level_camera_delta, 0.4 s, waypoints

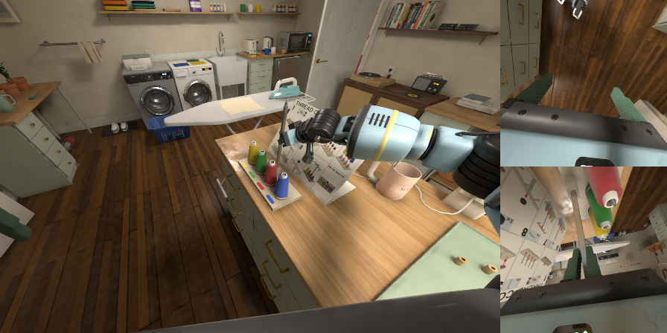R 128 362 550, -35 66 67, -89 -1 -46, 11. L -415 255 94, 0 100 0, -86 0 -51, 110. Base. Camera 566, 0 67 74, 100 0 0

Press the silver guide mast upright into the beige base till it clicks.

R500528500500500500489 L500500500 B500500500
